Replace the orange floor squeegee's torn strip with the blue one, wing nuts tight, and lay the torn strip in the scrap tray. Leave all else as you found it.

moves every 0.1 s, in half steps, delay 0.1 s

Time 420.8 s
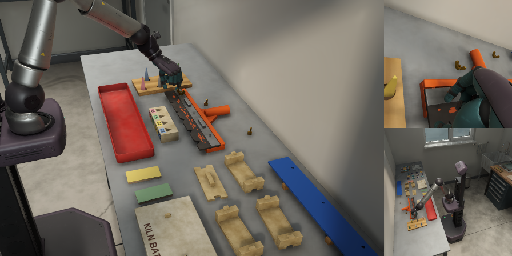C534 R481668573500600500596500471019t515522624i516569625m506544574r490540566l479539559e399564532

R497498468500502500500
R505498468500504500500i499501500
R513498470i499503500
R519500474i499504500
R524500480500502500500i498505500
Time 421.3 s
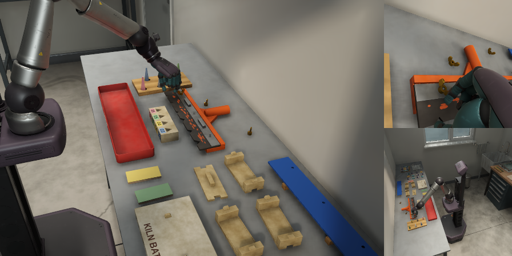C534 R481668568500600500595500469018t515522624i516566625m506544574r490540566l479539559e398563530

R528500489500502500500i498506501
R528500497i498507501
R528498505500504500500i499507501
R526498511i499507501
R522498518
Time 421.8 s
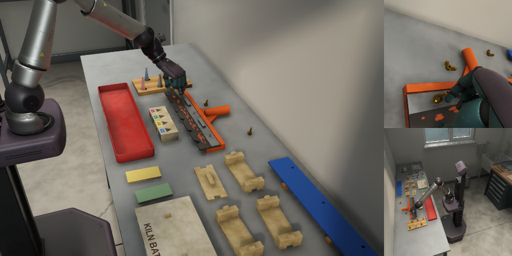C534 R487668567500600500595500467020t515522624i514571625m506544574r490540566l479539559e402565531

R516498524500502500500i500504500
R507498526
R499498528502502500500i501501500
R496498524
R502496508i501498500
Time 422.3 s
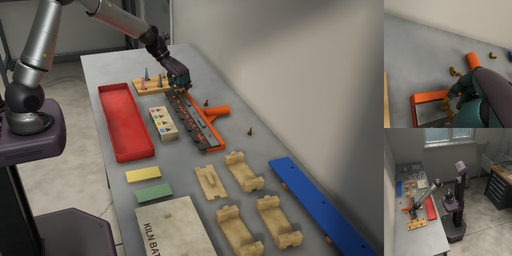C534 R489668572499600500594501466022t515522624i514576626m506544574r490540566l479539559e404567534

R510498488t500504500i501499500
R513498464500500500500
R509500448t500504500i500499500
R503500452t500503500
Ri500495499
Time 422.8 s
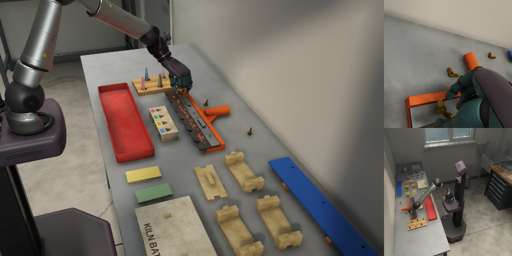C534 R491668567499600500594501466017t515527624i515575626m506544574r490540566l479539559e404566532

Rt501506499i501491499m500500497r500500498l500501498
Rt500503500i500494500m501500500r500500501l500501500
Ri500496500m500500501r500500501l500500501
Rt499497500i499497500
Ri500496500
Ri500496500
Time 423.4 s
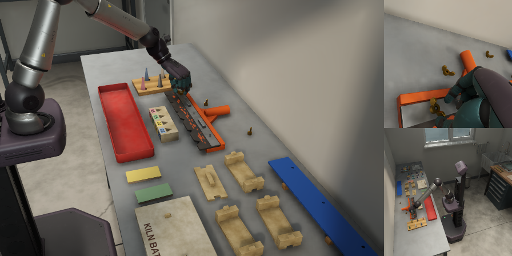C534 R491669565499600500594501466011t515528624i515567625m506543574r490540566l478539560e403565532

Rt500499500i500496500
Rt500499500i500495500
hold
Ri500495500
Ri500495500
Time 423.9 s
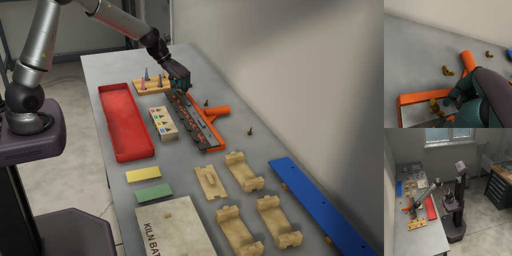C534 R491669565499600500594501466011t515526624i515561625m506543575r490540566l478539560e404565532

Ri500495500
Ri500495500
Ri500495500
Ri500495500
Rt501505499i501495498m500500499r500500499l501500499
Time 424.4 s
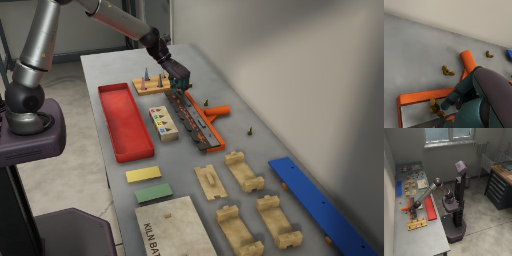C534 R491669565499600500594501466008t515526624i516554626m506543575r490540566l478539560e404565532

Rt500504500i500497499m500500499r500500499l501500500
Rt500504501m501500500r499500500
Rt500499501i501497499
Rt500504499i501493497m500500499r500500499l500500499
Rt501509497i502489495m500500497r501500497l500500497
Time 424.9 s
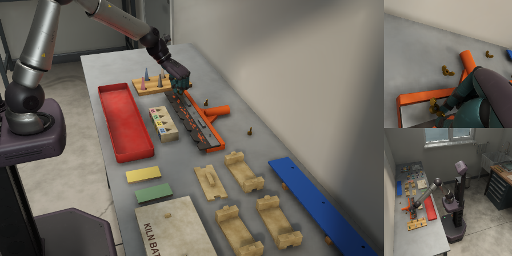C534 R491669565499600500594501466002t515528625i517547624m507543574r490540566l479539560e404565532

R498498498500498500500t501511496i502489495l501500497
R498496500500486500500m500500497r500500497
R500496500500474498500t500511497m500500497r500500497l501501497
R502496500502462498500m500500497
R502494500502458498500m500500497r500500497
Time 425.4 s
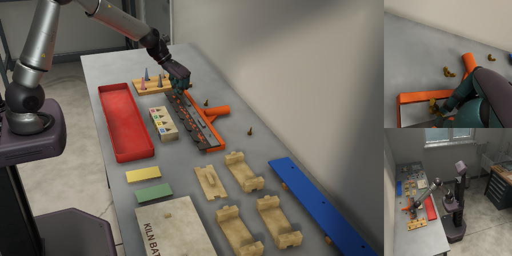C534 R491669565500600500596500473001t516528624i518545624m507544570r490540562l479539556e403565531

R500490500502468500500i501492497m500500497r500500497l500500498
R500482500500480500500
R498476500m500500497r500501497l500500498
R500472500
R498476500
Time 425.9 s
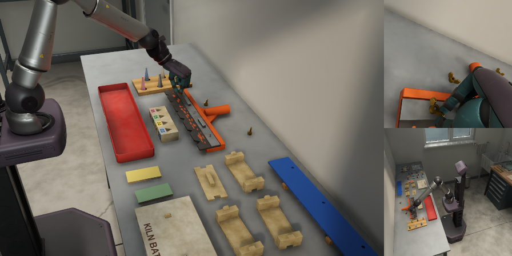C534 R492667565500600500599500489001t516529624i517547624m507544565r491541557l479540552e403563526

R498480500i502490495m500501498r499501499l500501499
hold
hold
Rt499511497r500502499l500501499
hold
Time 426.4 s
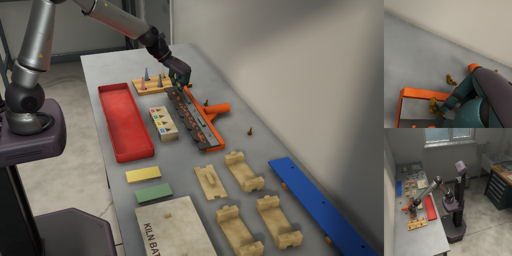C534 R491665565500600500599500489001t516530624i517548624m507545563r490543556l478542551e402563525

R500496498
R500500498
R500504498
R498508498
R498510498
R498510496
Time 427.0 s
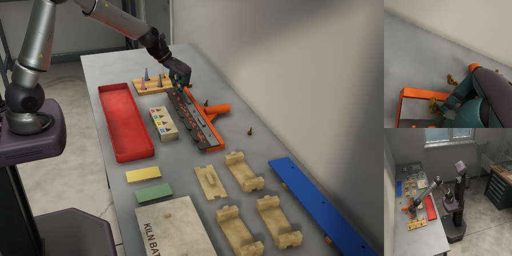C534 R492666565500600500599500489001t516530624i517547624m507545563r490543556l478542551e403563526

R498512496t499507498i501492497
R498508498t500502499i501497499
R498504498t500499500i500502500
Rt500497500i499504500
Rt500495500i498509501
Rt500486500i498525500m500499505r500498504l500499504
